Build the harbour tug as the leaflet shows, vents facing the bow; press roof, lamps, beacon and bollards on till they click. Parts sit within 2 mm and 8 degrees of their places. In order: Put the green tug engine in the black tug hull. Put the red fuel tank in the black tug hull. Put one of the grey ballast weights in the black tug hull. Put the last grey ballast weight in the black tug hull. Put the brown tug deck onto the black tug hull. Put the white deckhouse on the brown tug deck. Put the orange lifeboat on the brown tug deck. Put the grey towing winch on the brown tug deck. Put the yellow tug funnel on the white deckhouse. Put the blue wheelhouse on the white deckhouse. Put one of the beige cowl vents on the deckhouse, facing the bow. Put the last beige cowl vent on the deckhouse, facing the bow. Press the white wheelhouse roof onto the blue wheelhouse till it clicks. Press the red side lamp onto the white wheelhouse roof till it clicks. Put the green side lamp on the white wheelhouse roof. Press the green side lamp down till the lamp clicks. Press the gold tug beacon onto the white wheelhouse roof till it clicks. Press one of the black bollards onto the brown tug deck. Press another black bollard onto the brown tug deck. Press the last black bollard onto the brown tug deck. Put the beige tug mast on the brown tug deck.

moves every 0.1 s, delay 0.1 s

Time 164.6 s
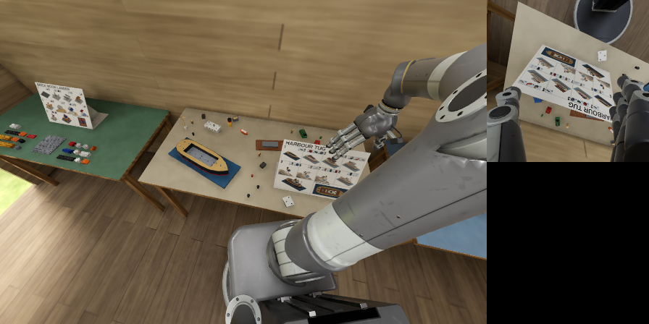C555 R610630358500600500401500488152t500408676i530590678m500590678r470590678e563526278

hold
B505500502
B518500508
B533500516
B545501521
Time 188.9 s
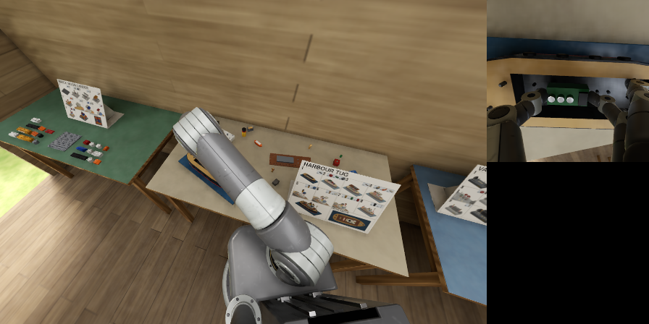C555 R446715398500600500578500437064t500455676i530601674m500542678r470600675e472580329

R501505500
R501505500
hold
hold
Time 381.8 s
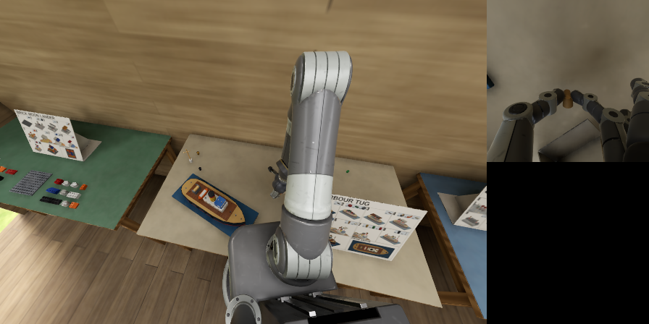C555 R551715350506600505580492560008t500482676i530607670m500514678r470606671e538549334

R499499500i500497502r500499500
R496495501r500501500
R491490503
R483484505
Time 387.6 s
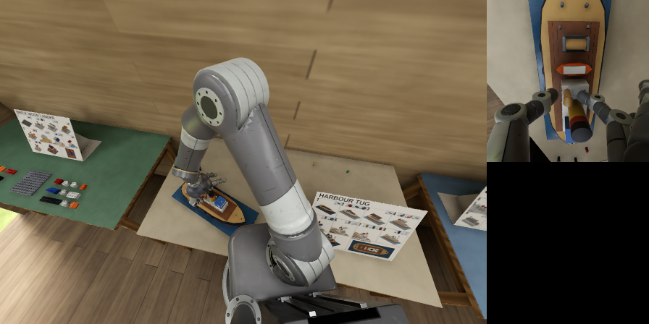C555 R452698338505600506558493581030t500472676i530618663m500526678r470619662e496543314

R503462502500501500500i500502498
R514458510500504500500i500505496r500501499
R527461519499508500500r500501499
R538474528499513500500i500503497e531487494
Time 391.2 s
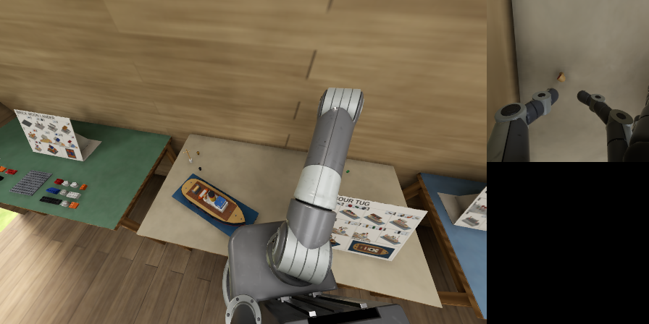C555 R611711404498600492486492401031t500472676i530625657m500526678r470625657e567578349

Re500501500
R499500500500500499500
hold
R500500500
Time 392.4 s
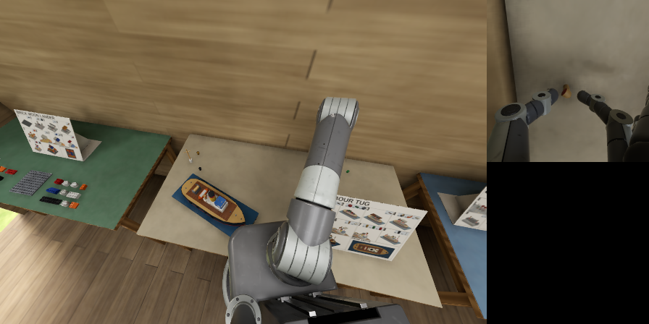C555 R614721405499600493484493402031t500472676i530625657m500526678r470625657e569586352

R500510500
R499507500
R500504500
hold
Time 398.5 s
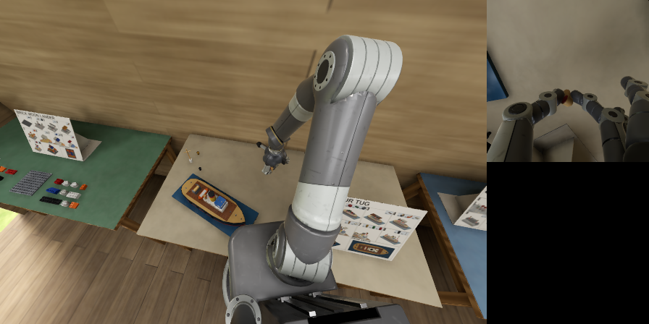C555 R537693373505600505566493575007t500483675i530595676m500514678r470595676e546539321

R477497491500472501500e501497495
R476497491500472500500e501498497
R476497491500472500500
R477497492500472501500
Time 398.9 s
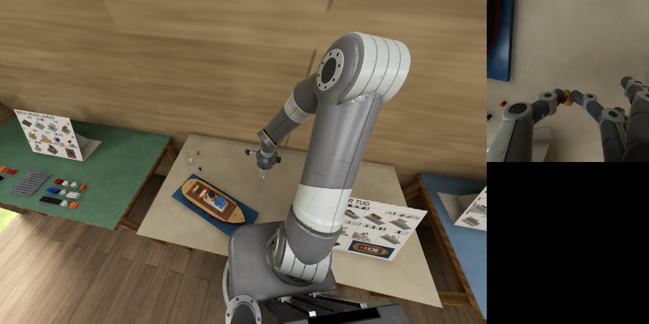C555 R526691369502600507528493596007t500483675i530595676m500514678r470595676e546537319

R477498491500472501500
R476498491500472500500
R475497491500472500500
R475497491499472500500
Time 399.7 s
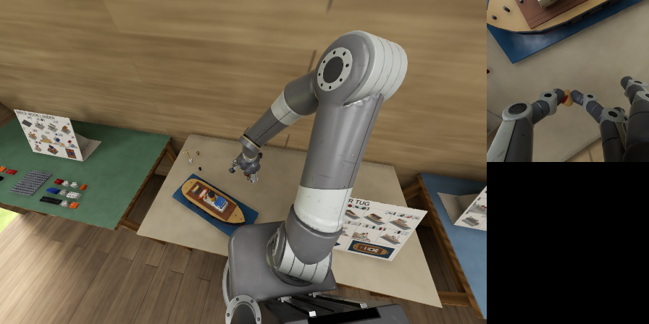C555 R504689361496600506444493583007t500483675i530595676m500514678r470595676e545537319

R473498491500473500500e500506508
R472498490500473501500e501507509
R471499490500474501500e498507510
R470499489500474500500e495508511
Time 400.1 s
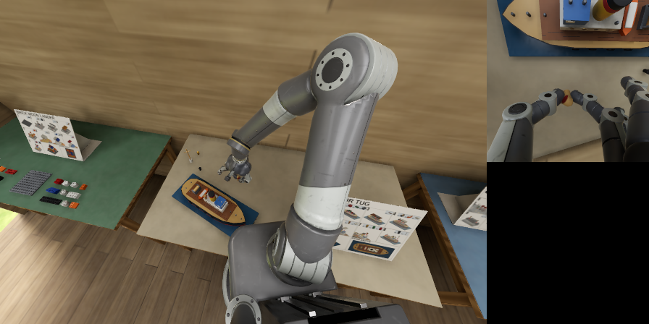C555 R492688357494600504415493552007t500483675i530595676m500514678r470595676e545539322

R469499489500475500500
R468500489500476500500
R466501488500476501500
R464502487500477501500
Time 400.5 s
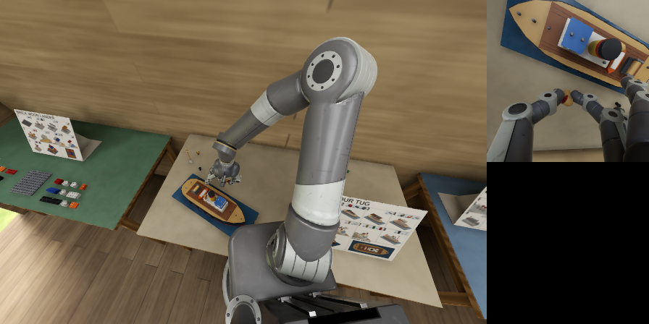C555 R478688352493600501402493516007t500483675i530595676m500514678r470595676e541543327

R462506486500482500500
R462509486500488500500
R471513489500494500500
R482515494
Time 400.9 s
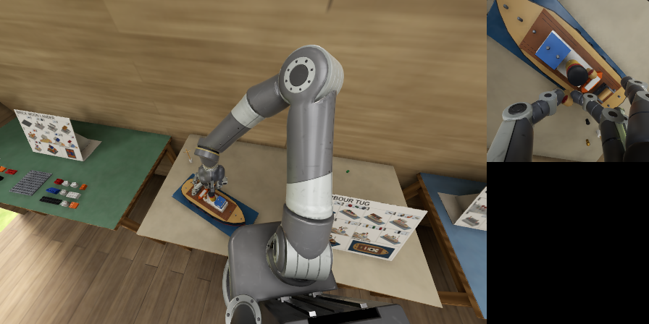C555 R462690346493600499401493488007t500483675i530595676m500514678r470595676e532548334

R493510497
R499503499
hold
hold
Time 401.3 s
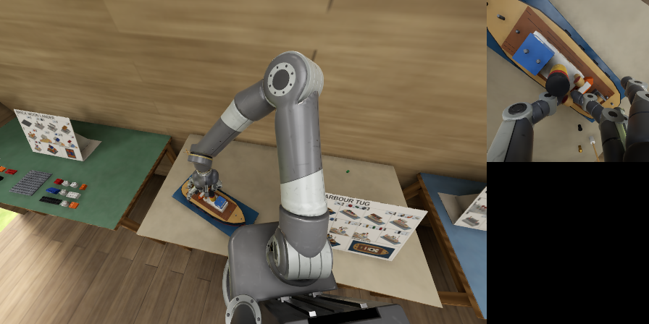C555 R457695344493600499401493486007t500483675i530595676m500514678r470595676e526551336

R500502501501498501500
R501504501501497501500
R501504500501498501500
R500504500501499500500e500503503
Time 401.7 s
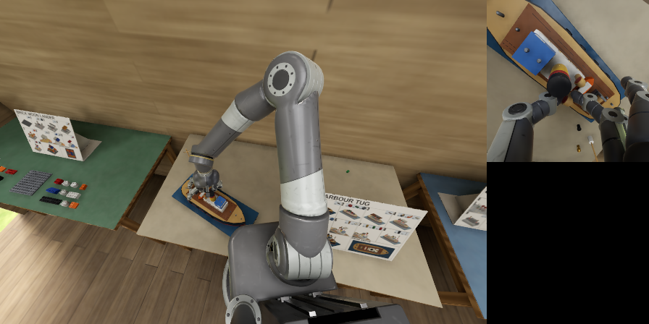C555 R457696344492600500402492484007t500483675i530595676m500514678r470595676e526551336

R500505500e499504504
R500506501e497503503
R500506501
R500505500
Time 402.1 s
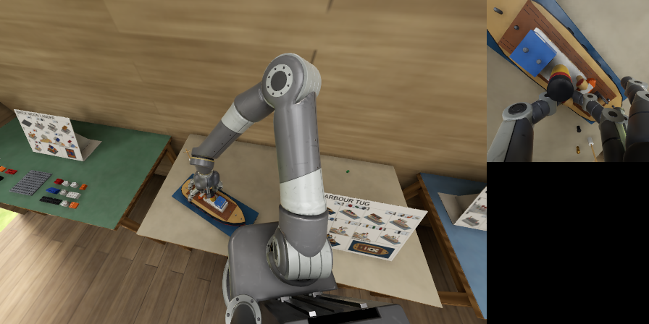C555 R457698344492600500402492483007t500483675i530595676m500514678r470595676e525553337

R500503500
hold
hold
Rt500505498m500493497
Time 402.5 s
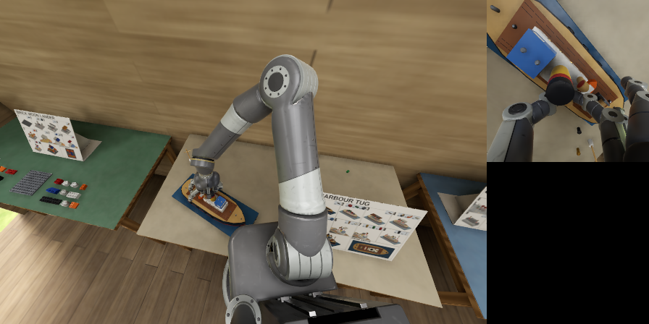C555 R457699344492600500402492483007t500483675i530595676m500514678r470595676e524554338

Rt500501500m500499500
Rt500498500m500501500
Rt500497500m500502500
Rt500495500m500503499
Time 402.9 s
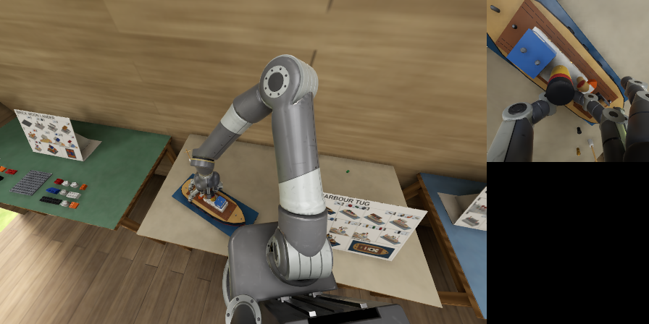C555 R457699344492600500402492483009t500482676i530595676m500515679r470595676e524553338

R500500500t500493500i500509496m500507499r500509496
R500496500t500492501i500517491r500517491
R500490500t500492500i500517490r500519489
R500484500t500498500i500516489r500515490
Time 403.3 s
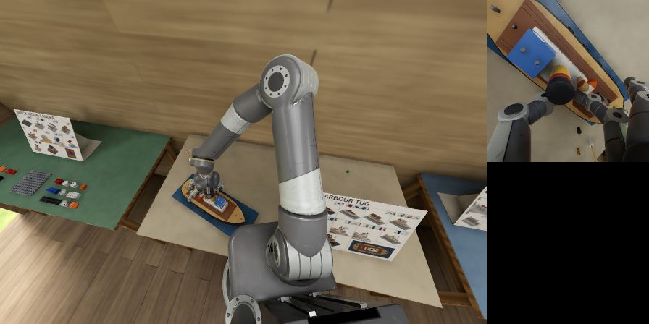C555 R457699344492600500402492483021t500476676i530602673m500521678r470603673e525553338

R501479500t500501500i500515489r500512491
R501475500r500510491
R500472500i500507494r500508493
R500472500
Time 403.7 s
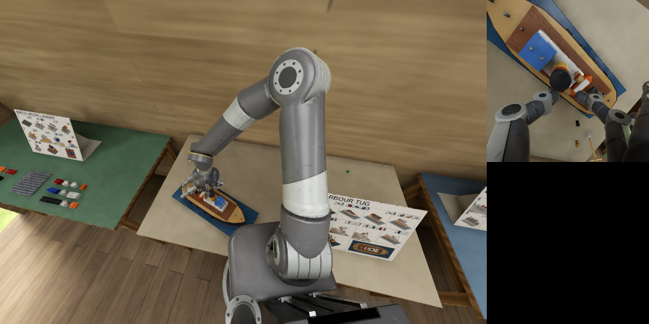C555 R457690345492600501402492483025t500474676i530622659m500523678r470620661e529548333

R500474500
R500477500
R500481500
R500489500
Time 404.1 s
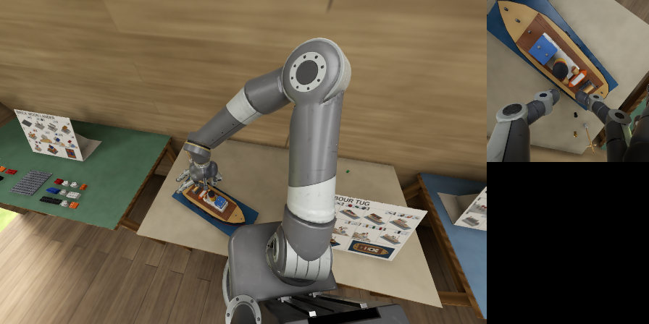C555 R457678344492600501402492483024t500475676i530624657m500523678r470624657e534542327

hold
hold
hold
hold
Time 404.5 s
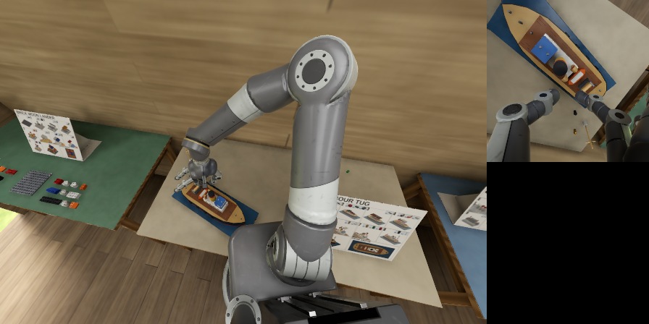C555 R457675344492600500402492483024t500475676i530624657m500523678r470624657e535541326

B493500494
B481500483
B469501471
B458501460
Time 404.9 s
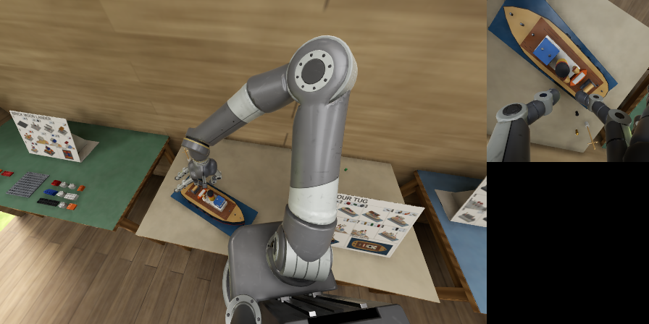C555 R457676344492600500402492483024t500475676i530624657m500523678r470624657e535541325

R501499500 B448502453
R501500500 B442503446
B439503443
B439503444
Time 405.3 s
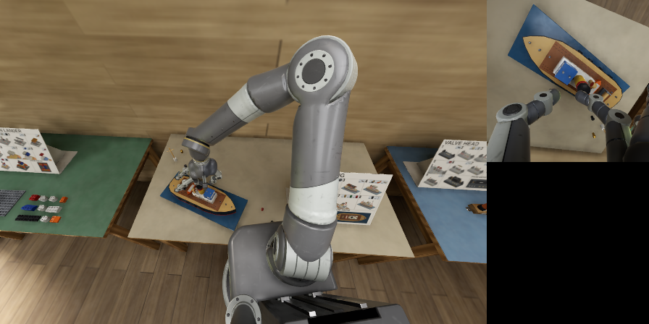C555 R457675345492600500402492483024t500475676i530624657m500523678r470624657e535541326

B441503445
B446503450
B454502459
B465501469
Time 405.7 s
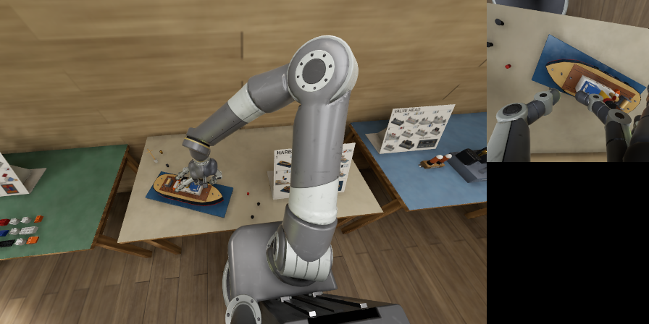C555 R457675345492600500402492483024t500475676i530624657m500523678r470624657e535541326

B477501479
R499500501
R499500501
hold
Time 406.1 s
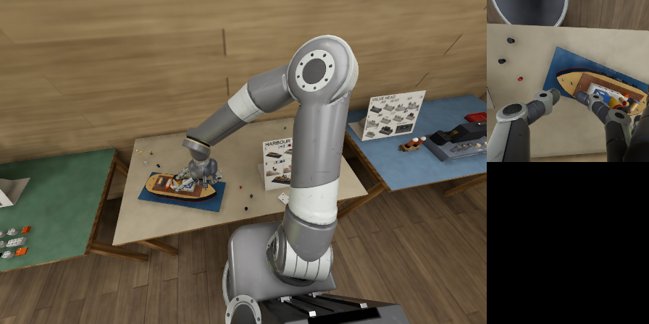C555 R457675345492600501402492483024t500475676i530624657m500523678r470624657e535541326

hold
hold
hold
hold
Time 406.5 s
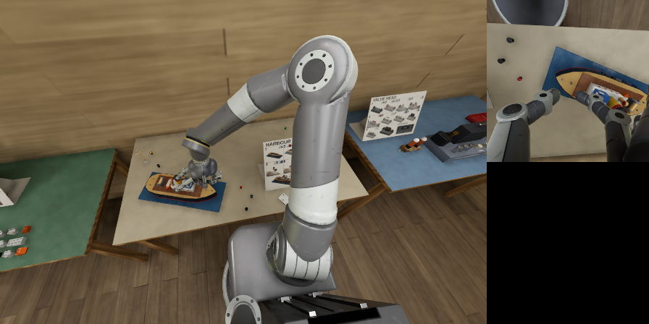C555 R457675345492600500402492483024t500475676i530624657m500523678r470624657e535541326

hold
hold
Rt500498501m500502501
Rt500484505m500517505
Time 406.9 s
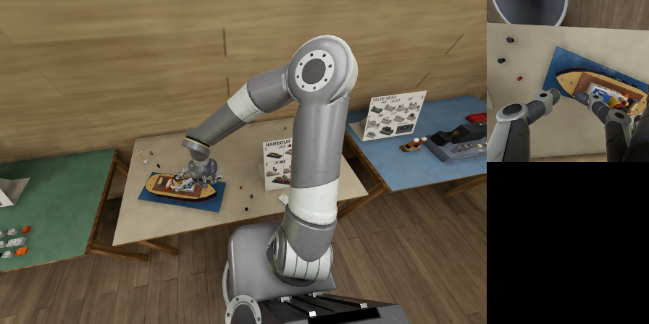C555 R457675345492600500402492483024t500475676i530624657m500523678r470624657e535541326

Rt500458507m500540506
Rt500442502m500558501
Rt500449497m500547497
Rm500532494
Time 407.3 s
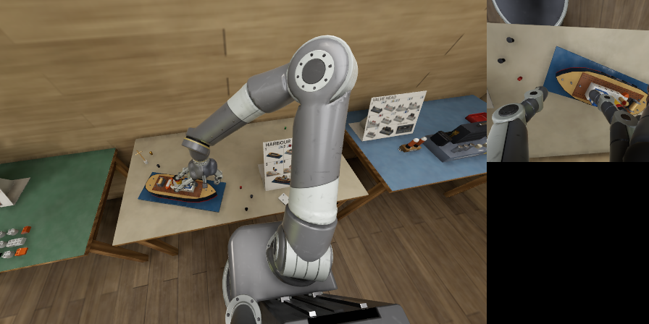C555 R457675345492600500402492483092t500443683i530624657m500559684r470624657e535541326

Rt500482494
Rt500489496
Rt500493497
R500496500t500505498m500493499
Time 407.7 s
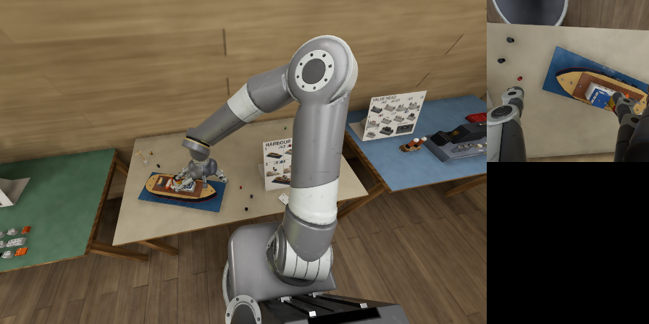C555 R457675345492600500402492483152t500409677i530624657m500590679r470624657e535541326

R501489500t500512500m500488500
R504481501500502500500m500490499
R508473503500506500500t500509499m500490499
R515470507500512500500t500508499m500490499
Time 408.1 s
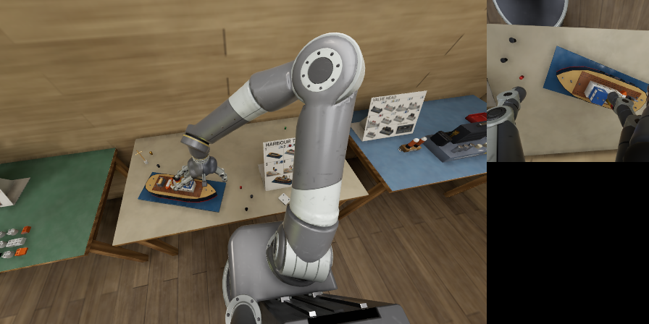C555 R458671345492600501402492484138t500417677i530624657m500579679r470624657e537539322

R524472511499519500500t500508500m500488500
R531477514499524499500t500507500m500488500
R535485516499527499500t500507500m500487500
R536492516499528499500t500507499m500488500
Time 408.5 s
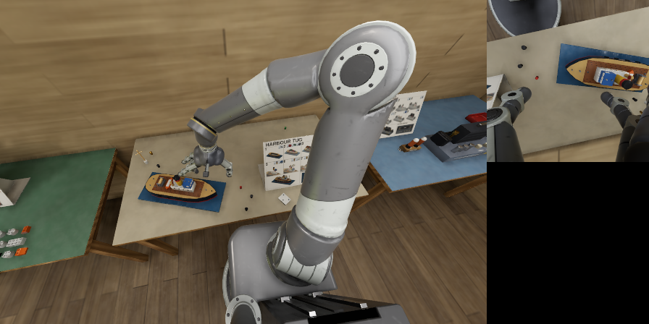C555 R467658349492600503401492511116t500426676i530624657m500566678r470624657e543531309

R535496516499529499500t500508499m500488500
R534499516500530499500t500508499m500488499e502495485
R534500515500530499500t500509500m500488495e501496488
R534501512499530499500t500509500m500488489
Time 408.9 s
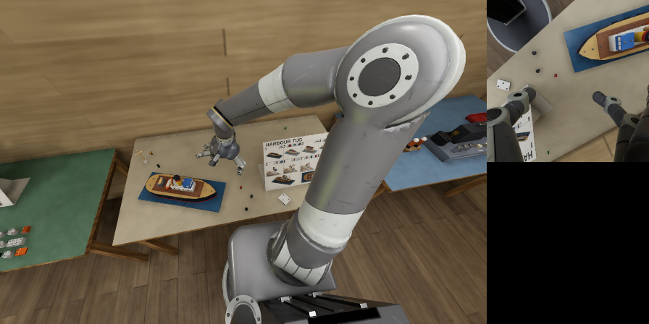C555 R483656356495600505415493553093t500434676i530624657m500551678r470624657e545528300

R533501510499531499500t500510500m500493492
R533501508500531499500t500510500m500495492
R532501505500531499500t500510500m500497494
R532501503499531499500t500512493
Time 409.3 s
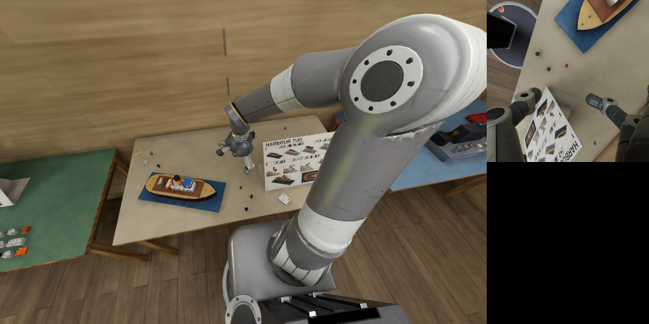C555 R498657361498600505449494586071t500444676i530624657m500539668r470624657e544526294

R533500502499531500500t500512488
R533500500499531500500t500510489
R532501497500531499500t500506500i500498502m500494498r500498502
R531501495500531499500t500497503i500501500m500499500r500501500
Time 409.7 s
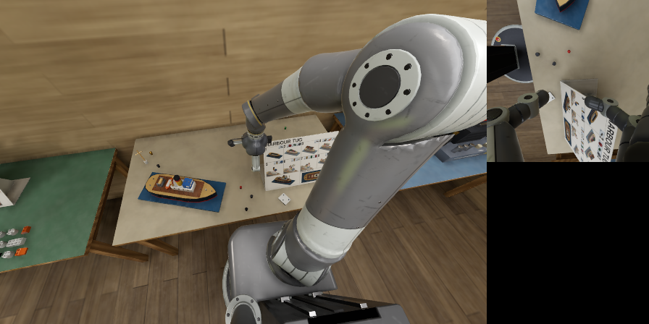C555 R512657362500600504496496600054t500459667i530624657m500537663r470624657e542524289

R530501494499532500500t500500498m500501500
R531501492499532500500t500503496i500500501m500498500r500499500
R531501491499531500500t500508496i500494505m500490497r500496504
R530501489500531500500t500500496i500499500m500501500r500501499
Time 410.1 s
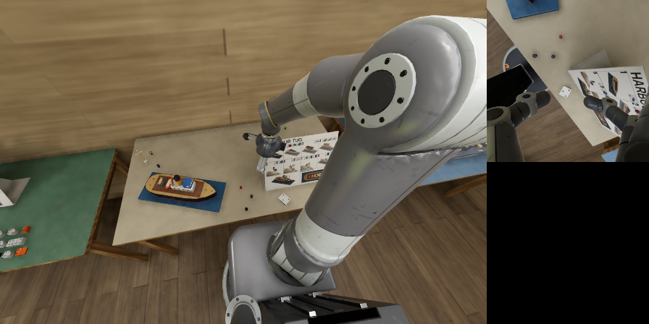C555 R526657359502600503544497590051t500461665i530625657m500535663r470624658e540523285

R529503488500531500500t500499497i500502498r500505496
R528507488499531500500t500497498i500503497m500507502r500504497
R527512489499532500500t500498499
R526517490500531500500i500505496
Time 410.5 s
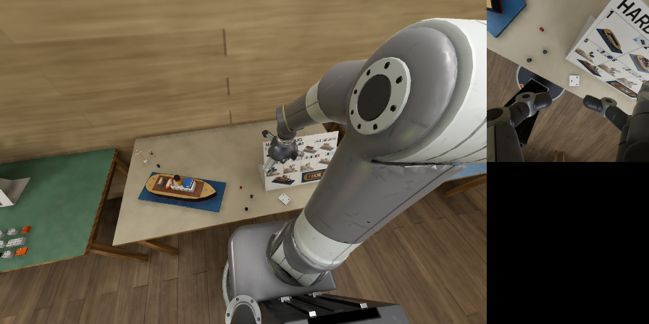C555 R539659354502600501581498559049t500462661i530620661m500535663r470625657e540523282

R523522490500531500500i500505496
R519526491500531500500e520505516
R517529493500530500500i500504496
R515531494500530500500
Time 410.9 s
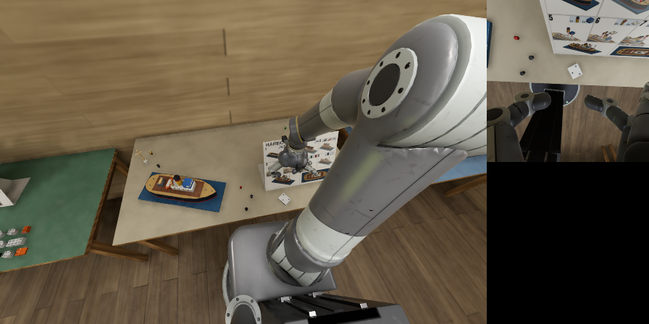C555 R550668350501600500599499514051t500461661i530622659m500536663r470625657e546524287

R512533495500530500500
R509535496501529500500
R508538496501529499500
R507540496501528499500
